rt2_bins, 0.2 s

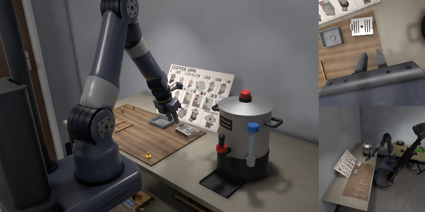R 504 90 921, 40 4 -91, 5 -100 -2, 27. Base. Camera -324 -720 1460, 63 68 -38, 72 -70 -6

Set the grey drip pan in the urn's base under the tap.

0 135 143 122 129 124 157 193 128 128 128
